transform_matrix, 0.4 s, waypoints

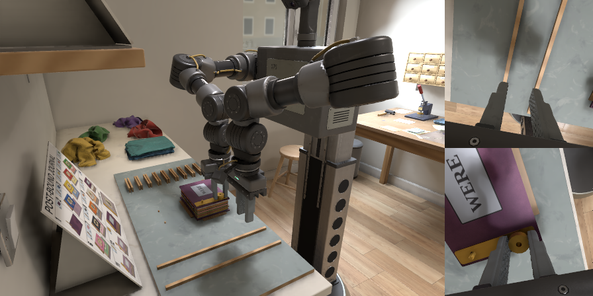R 424 65 896, 0 0 -100, -99 12 0, 24. L 456 265 952, 0 0 -100, 0 -100 0, 29. Base. Camera 790 785 1371, -43 -83 -36, -88 47 -1
right matrix: -0.121 -0.993 0.001 0.424 -0.993 0.121 0.002 0.065 -0.002 -0.001 -1.000 0.896; gripper: 0.024
left matrix: 1.000 0.001 -0.002 0.456 0.001 -1.000 0.000 0.265 -0.002 0.000 -1.000 0.952; gripper: 0.029
base: 0.000 0.000 0.000

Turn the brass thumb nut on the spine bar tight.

right matrix: -0.827 -0.562 0.001 0.424 -0.562 0.827 0.000 0.065 -0.001 0.000 -1.000 0.896; gripper: 0.000
left matrix: 1.000 0.001 -0.001 0.456 0.001 -1.000 0.000 0.265 -0.001 0.000 -1.000 0.952
